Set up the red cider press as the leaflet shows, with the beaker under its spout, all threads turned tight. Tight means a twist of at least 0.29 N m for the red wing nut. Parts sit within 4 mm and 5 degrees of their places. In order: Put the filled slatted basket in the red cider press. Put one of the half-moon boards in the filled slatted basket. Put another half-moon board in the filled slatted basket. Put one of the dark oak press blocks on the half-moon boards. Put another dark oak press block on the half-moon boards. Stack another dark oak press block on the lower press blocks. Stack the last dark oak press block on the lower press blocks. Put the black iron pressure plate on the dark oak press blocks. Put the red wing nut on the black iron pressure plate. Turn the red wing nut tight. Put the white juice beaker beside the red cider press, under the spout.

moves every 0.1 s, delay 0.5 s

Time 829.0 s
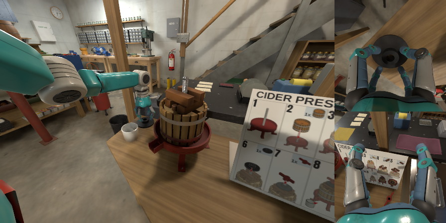C530 R630499262519557580560558445126t500428623i573500623m500589614r411500614e614520169 L469588381500600500594500467058t500536623i535500623m500465623r465500623e431520321 E533530

hold
Lt500495500i496500500m500505500r505500500
hold
Lt500495500i496500500m500505500r505500500
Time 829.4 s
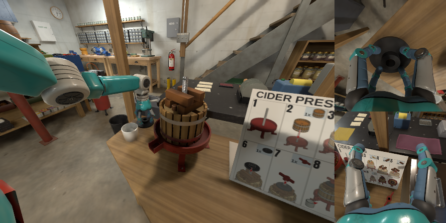C530 R630499262519557580560558445126t500428623i573500623m500589614r411500614e614520169 L469590381500600500594500466058t500536623i535500623m500465623r465500623e432520321 E533530

Lt500495500i496500500m500505500r505500500
Lt500495500i496500500m500505500r505500500
Lt500495500i496500500m500505500r505500500
Lt500495500i496500500m500505500r505500500
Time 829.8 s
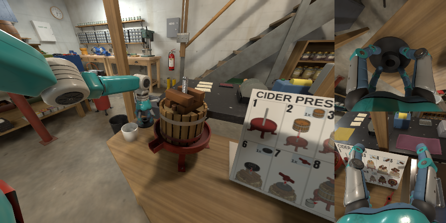C530 R630499262519557580560558445126t500428623i573500623m500589614r411500614e614520169 L469590381500600500594500467051t500532623i533500623m500468623r468500623e432520321 E533530

Lt500495500i496500500m500501500r501500500
L500499500t500501500i496500501
Li496500500r500500499
Lt500501499i498500500
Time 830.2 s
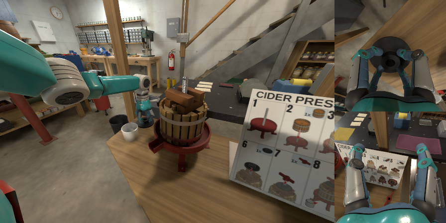C530 R630499262519557580560558445126t500428623i573500623m500589614r411500614e614520169 L469590381500600500594500467040t500526623i528500623m500473623r473500624e432520321 E533530

Lt500488496i487500495m500515495r515500495
Lt500479491i475500487m500527487r528500487
Lt500474487i467500479m500535479r536500479
hold
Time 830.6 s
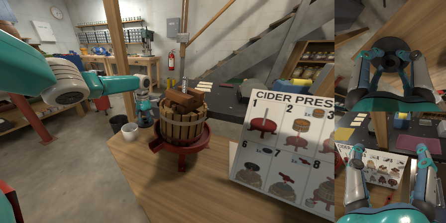C530 R630499262519557580560558445126t500428623i573500623m500589614r411500614e614520169 L469590381500600500594500467041t500527623i525500624m500473624r472500623e432520321 E533530

hold
L500489499i469500481
L500480499
R499498499 L499473500
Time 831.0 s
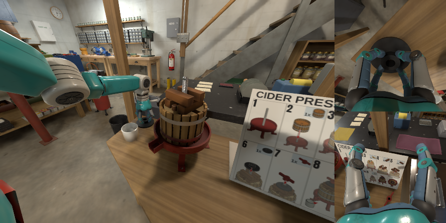C530 R630499262519557580560558445126t500428623i573500623m500589614r411500614e614520169 L469590381500600500594500467035t500523623i523500622m500474623r474500623e432520321 E533530

L499471499
L500476500
L500484500
L500491500
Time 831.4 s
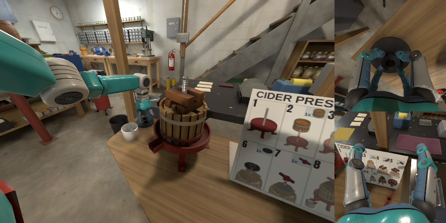C530 R630499262519557580560558445126t500428623i573500623m500589614r411500614e614520169 L469587381500600500594500467035t500523623i523500622m500475623r475500623e430520321 E533530

hold
L500496499
hold
L500495498
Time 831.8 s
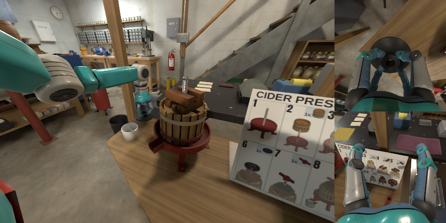C530 R630499262519557580560558445126t500428623i573500623m500589614r411500614e614520169 L469578381501600500594499467035t500523623i523500622m500475623r475500623e427518322 E533530

L503488496500502500500
L506479493500503500500e495495503
L511468490500505500500e494493504
L515459486500507500500e496492505
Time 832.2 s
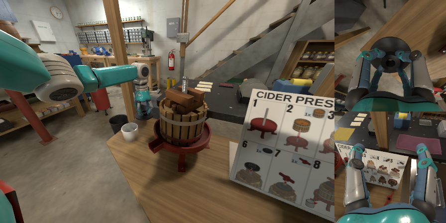C530 R630499262519557580560558445126t500428623i573500623m500589614r411500614e614520169 L469578381501600500594499467035t500523623i523500622m500475623r475500623e427518322 E533530

L517453484500508500500e499490506
L518451484500508500500e501487508
L517450484500508500500e499479512
L517450483499508501500e497470515
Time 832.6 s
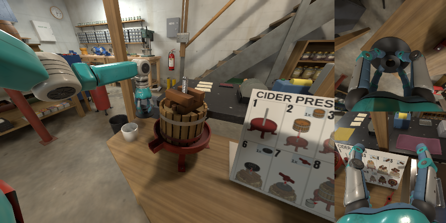C530 R630499262519557580560558445126t500428623i573500623m500589614r411500614e614520169 L472570378501600500593499462035t500523623i523500622m500475623r475500623e425517323 E533530

L517450483499508500500e498463517
L517451484500508500500e500461515
L518452483500509500500t500476486i469499481r534499479e504459514
L521453481499510500500i469499481r534499479e507458512
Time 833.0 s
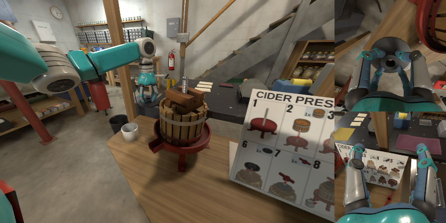C530 R630499262519557580560558445126t500428623i573500623m500589614r411500614e614520169 L479550372501600500587500451035t500523623i523500622m500475623r475500623e424511326 E533530

L525457478499511500500i469499481r534499479e512459510
L528461475500513500500i469499481r534499479e516460508
L531468471500515500500i469499481r534499479e518464505
L533473469500516499500i469499481r534499479e522466503
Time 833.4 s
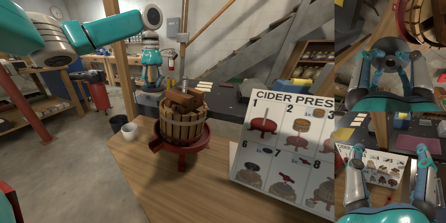C530 R630499262519557580560558445126t500428623i573500623m500589614r411500614e614520169 L489527363500600500579500438035t500523623i523500622m500475623r475500623e425494333 E533530

Re499501499 L534477469500516499500i469499482r534499479e525469501
L532482471500514500500i469498482r534498479e527480500
L525492477499511500500i469498482r534498479e523493499
L516502485499508500500i469498482r534498479e515501499
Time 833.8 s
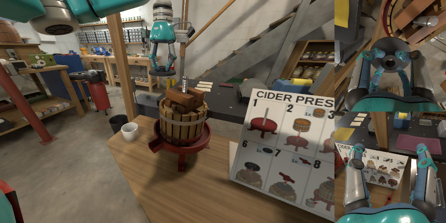C530 R630499262519557580560558445126t500428623i573500623m500589614r411500614e614520169 L500513353500600500566500425035t500523622i523500622m500475623r475500623e431476336 E533530

L507507493i469498482m501534479r534498479
L502507497i469498482m501534479r534498479
L500504498i469498482m501534479r534498479
L499499499i469498482m501534479r534498479
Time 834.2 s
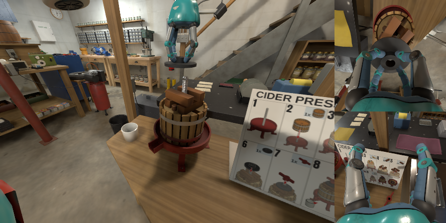C530 R630500262519557580560558445126t500428623i573500623m500589614r411500614e614520169 L514508340500600499547499412035t500523622i523500622m500475623r475500623e442468336 E533530

Li469498482m501534479r534498479
Li469498482m501534479r534498479
Li469498482m501534479r534498479
Li469498482m501534479r534498479
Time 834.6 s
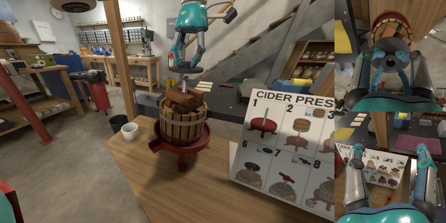C530 R630499262519557580560558445126t500428623i573500623m500589614r411500614e614520169 L516512339500600499546499411035t500523622i523500622m500475623r475500623e444470336 E533530

Li469498482m501534479r534498479
Li469498482m501534479r534498479
Li469498482m501534479r534498479
Li469498482m501534479r534498479
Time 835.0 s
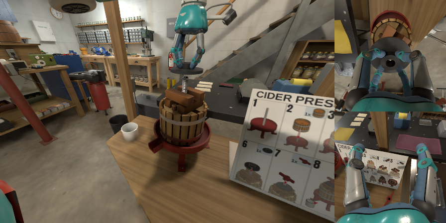C530 R630499262519557580560558445126t500428623i573500623m500589614r411500614e614520169 L516511339500600499546499411035t500523622i523500622m500475623r475500623e444470336 E533530

Li469498482m501534479r534498479
Li469498482m501534479r534498479
Li470497482m501534479r534498478
Li470497482m501534479r534498478
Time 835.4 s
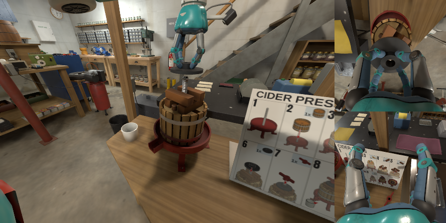C530 R630499262519557580560558445126t500428623i573500623m500589614r411500614e614520169 L516511339500600499546499411035t500523622i523500622m500475623r475500623e444470336 E533530

Li469497482m501534479r534497479
Li469497482m501534479r534497479
Li469497482m501534479r534497479
Li469497482m501534479r534497479
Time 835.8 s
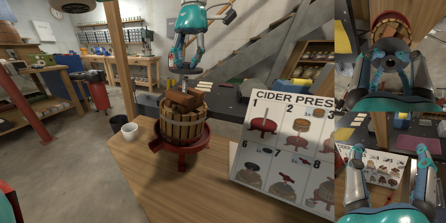C530 R630499262519557580560558445126t500428623i573500623m500589614r411500614e614520169 L516511339500600499546499411035t500523622i523500622m500475623r475500623e444470336 E533530

L499499497i469497482m501534479r534497479
L498504494i469497482m501534479r534497479
L497508494i469497482m501534479r534497479
L498508496i469497482m501534479r534497479
L499506498i469497482m501534479r534497479
L500505499i469497482m501534479r534497479
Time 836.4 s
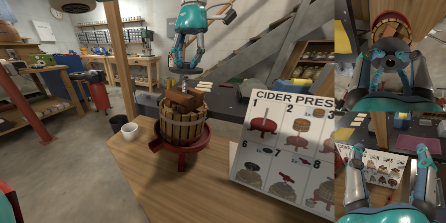C530 R630499262519557580560558445126t500428623i573500623m500589614r411500614e614520169 L516512339500600499546499411035t500523622i523500622m500475623r475500623e444470336 E533530

L499503499i469497482m501534479r534497479
Li469497482m501534479r534497479
Li469497482m501534479r534497479
Li469497482m501534479r534497479
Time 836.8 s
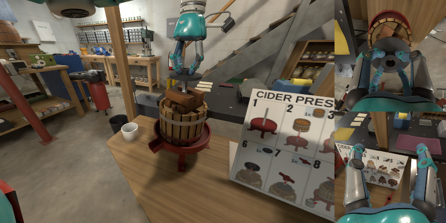C530 R630499262519557580560558445126t500428623i573500623m500589614r411500614e614520169 L515516338500600499546499411035t500523622i523500622m500475623r475500623e443472336 E533530

Li469497482m501534479r534497479
L499500499i469497482m502534479r534497479
L499507499501501500500i469497482m502534479r534497479
L500511499i469497482m502534479r534497479
L500511499500500500500i469497482m502534479r534497479
L499510499i469497482m502534479r534497479
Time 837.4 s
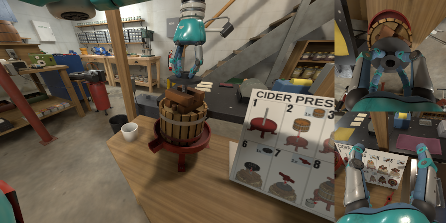C530 R630499262519557580560558445126t500428623i573500623m500589614r411500614e614520169 L515518338500600499546499411035t500523622i523500622m500475623r475500623e443473336 E533530

L499507499i469497482m502534479r534497479
L499504499i469497482m502535479r534497479
L499503499i469497482m502535479r534497479
L500502499i469497482m502535479r534497479
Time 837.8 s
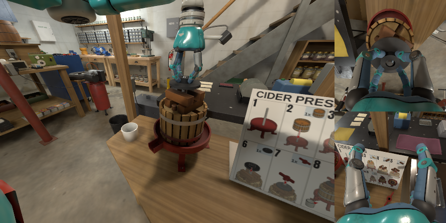C530 R630499262519557580560558445126t500428623i573500623m500589614r411500614e614520169 L515524338500600499545500411035t500523622i523500622m500475623r475500623e442476336 E533530

Li469496482m502535478r534497479
Li469496482m502535478r534497479
Li469496483m502535479r534497480
Li469496483m502535479r534497480
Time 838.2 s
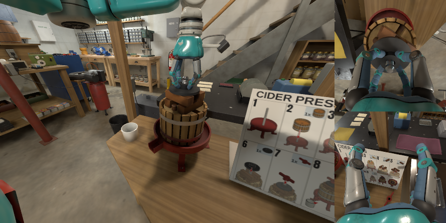C530 R630499262519557580560558445126t500428623i573500623m500589614r411500614e614520169 L515527338500600500545499411035t500523622i523500622m500475623r475500622e442478336 E533530

Lt500507499i503500499m500501498r500499498
Lt500513499i506500498m500493499r493500499
Lt500513499m500494498r494500498
Lt500510500i507500499m500493499r493500499
L499500500t500500501i506500501m500495501r495500501
Lt500496502i503500502m500498502r499500502
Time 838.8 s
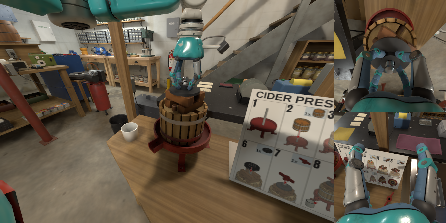C530 R630499262519557580560558445126t500428623i573500623m500589614r411500614e614520169 L515527338500600500545499411035t500523622i523500622m500475623r475500623e442478336 E533530

Lt500494502m500501502
L499500500t500490501r502500501
Lt500488500i499500501
Lt500488499
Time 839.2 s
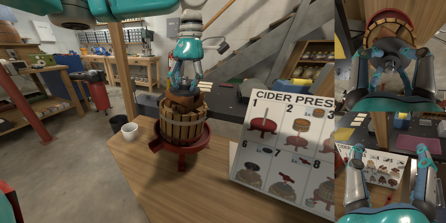C530 R630499262519557580560558445126t500428623i573500623m500589614r411500614e614520169 L515527338500600500545500411055t500537621i530500621m500468621r468500621e442478336 E533530

Lt500494499
Lt500502499
Lt500508499
Lt500510498 E492500
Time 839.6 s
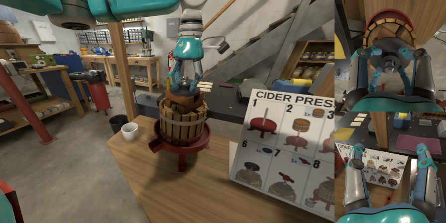C530 R630499262519557580560558445126t500428623i573500623m500589614r411500614e614520169 L515527338501600499545499411046t500528623i532500623m500468623r468500623e442478336 E533530

Lt500508499 E469500
Lt500502500i500500501m500499499 E436500
E404500
Lt500497501 E380500
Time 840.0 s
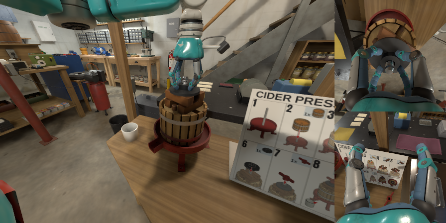C530 R630499262519557580560558445126t500428623i573500623m500589614r411500614e614520169 L515527338501600499545499411043t500526623i531500623m500469623r468500623e442478336 E533530

Li501500500 E371500
Lm500500501 E378500
Li502500500 E400500
Li502500501 E434500
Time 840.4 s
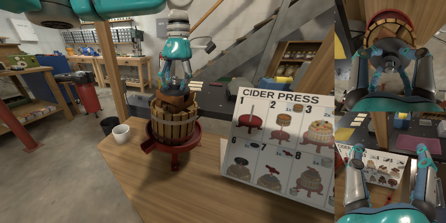C530 R622499283505557582568558455126t500428623i573500623m500589614r411500614e622520189 L497527339501600500559499419052t500534622i531500623m500469623r468500623e425478326 E524530

hold
Li503500502m500501500
hold
hold
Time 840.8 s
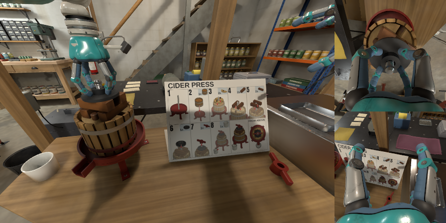C530 R570499343459557571582558501126t500428623i573500623m500589614r411500614e622520264 L435527319501600500594499466050t500531623i531500622m500468623r468500623e382478268 E490530

hold
hold
R501502499501497498500t500501500i498500500m500490506r510500506 L500491499
R502507498501493497500t500510500i490500500m500474509r526500509 L499480499
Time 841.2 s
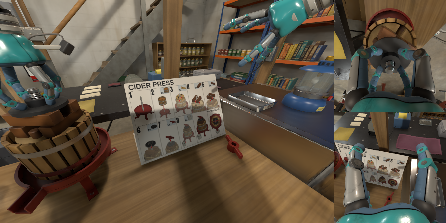C530 R556499350451557566581558510126t500428623i573500623m500589614r411500614e617520279 L424527311501600500597500477049t500531623i531500623m500468623r468500623e378478254 E483530

R503511497502490495500t500511500i488500500m500473508r527500508 L498471500503497498500i500500499
R503514496503487493500t500509500i489500500m500479504r521500504 L496469500506494495500i498500499
R503515496503485492500t500505500i489500500m500485501r515500501 L493477500509491493500
R504517496503484491500t500503500i489500500m500487501r513500501 L491487500512489492500
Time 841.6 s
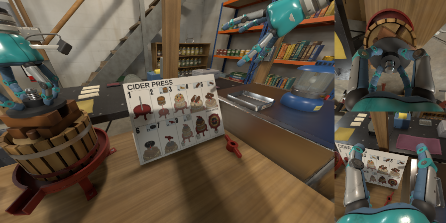C530 R556499350450557565581558511126t500428623i573500623m500589614r411500614e617520279 L424526311501600500597499478049t500531623i532500624m500469623r468500623e378477254 E483530

R504517496503484491500t500503500i489500500m500487500r513500500 L491491501513489492500
R503517496503484492500t500503500i489500500m500488500r512500500 L491491501513489492500e483499476
R503517496503484492500t500506500i489500500m500488500r512500500 L491491501513489491500e484500475
R503517495503484491500t500508500i489500500m500488500r512500500 L491491500512489491500
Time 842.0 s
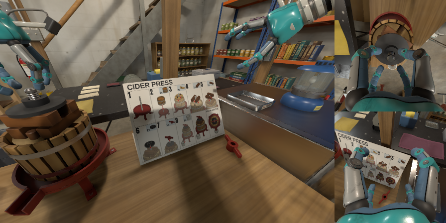C530 R557505349445560558582550527109t500439623i560500623m500561623r439500623e620520275 L423515312505600507599496484049t500531623i533500623m500469623r468500623e375473250 E483530

R503517495503484491500t500511500i490500500m500495500r505500500 L491491501512489492500
R503518496503484491500t500511500i495500500m500495500r505500500 L491491501513489492500
R504517496503484491500t500510500i496500500m500496500r504500500 L491491501513489491500
R503516496503484492500t500511500 L491492501512489491500
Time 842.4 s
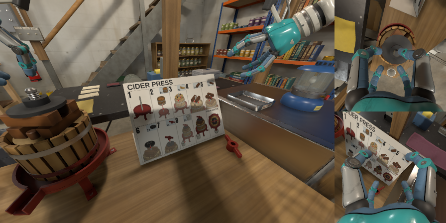C530 R558515347440566545578536552087t500444624i545500624m500545623r455500623e622520272 L418510313516594530598483501049t500531623i532500623m500469623r468500623e367474239 E483530

R503517496503484492500t500505499i489500498m500490498r510500498 L491492501512489492500
R503517496503484491500t500503500i499500500m500499500r501500500 L491491501513489492500
R503517496503484491500t500502500i501500500 L492492501512489492500
R503517496503484491500 L492492501511490492500
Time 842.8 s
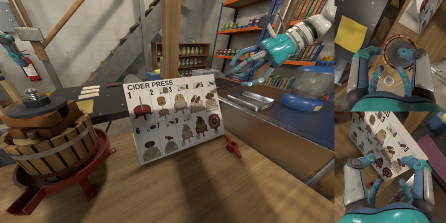C530 R560523345439572533566523571067t500457624i537500624m500538623r463500623e624518272 L414507314522584550594468513049t500531623i532500623m500469623r468500623e362476229 E483530

R503517496503484491500 L493493501510492494500
R503517496503484491500 L495494501508493495500
R503517496503484492500 L497496500506495496500
R503517496503484492500 L498497500504497498500
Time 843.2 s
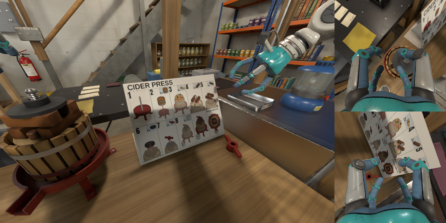C530 R561532343442579521549513586057t500463623i533500623m500534623r467500623e624517273 L410503315522570568586453521049t500531623i532500623m500469623r468500623e358478220 E483530

R502517495503484491500
R502517496503484491500 L500498500
R503517496503484491500
R503517496503484491500
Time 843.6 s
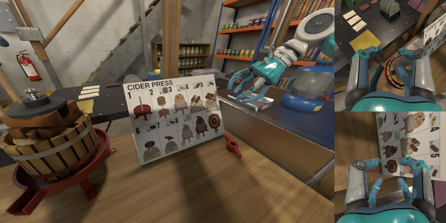C530 R562539341448585512530504595057t500464623i535500623m500535623r465500623e624515275 L408501316520560577580444523049t500531623i532500623m500469623r468500623e357480214 E483530

R503517496503484492500
R502517495503484492500
R502518495503484491500
R502517496503484491500
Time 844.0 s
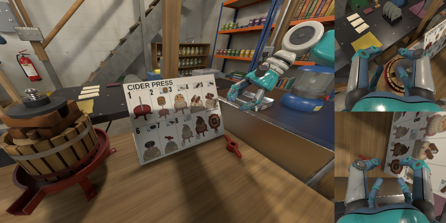C530 R564548339459591503502497600057t500465623i535500623m500535623r465500623e623514277 L407500316519558579579443523049t500531623i532500623m500469623r468500623e357480214 E483530

R502517496503484491500
R503517495503485491500
R503517495503485492500
R502517495503484492500
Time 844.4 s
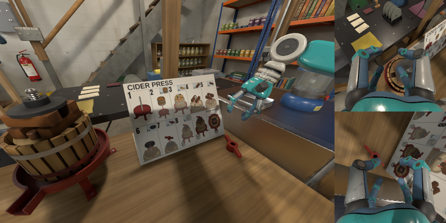C530 R565556338469595499480494598057t500465623i535500623m500535623r465500623e622514279 L407500316519558579579443523049t500531623i532500623m500469623r468500623e357480214 E483530

R502517495502484492500
R502515496502486492500
R502512496502488493500
R501510497502490495500
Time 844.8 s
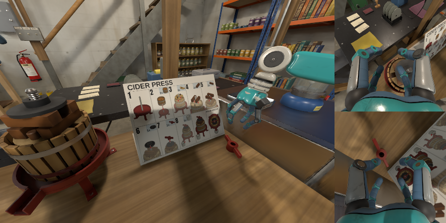C530 R567564336483598497456495590057t500465623i535500623m500535623r465500623e620514281 L407500316519558579579443523049t500531623i532500623m500469623r468500623e357480214 E483530

R501507498502493497500
R501504498501496498500
hold
hold
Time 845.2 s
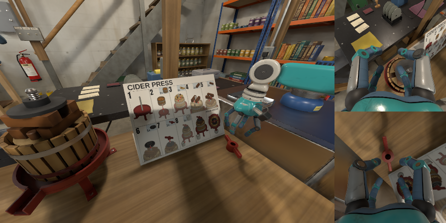C530 R568572334495600498436498577057t500465623i535500623m500535623r465500623e619515282 L407500316519558579579443523049t500531623i532500623m500469623r468500623e357480214 E483530

hold
hold
hold
hold
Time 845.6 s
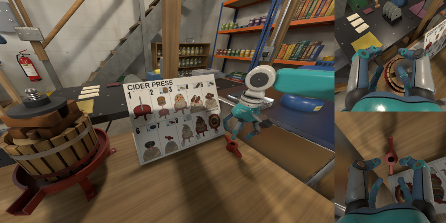C530 R568575333500600500429500571057t500465623i535500623m500535623r465500623e619515282 L407500316519558579579443523049t500531623i532500623m500469623r468500623e357480214 E483530

hold
R499506498
R498515497501499500500
R498522496
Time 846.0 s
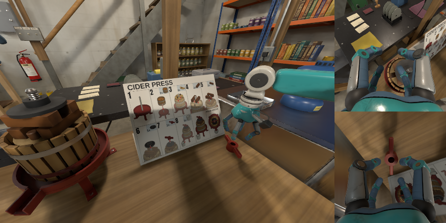C530 R568575333500600500429500571057t500465623i535500623m500535623r465500623e619515282 L407500316519558579579443523049t500531623i532500623m500469623r468500623e357480214 E483530

R499525496500499500500
R500523498
R500518499
R500513500
R500509499
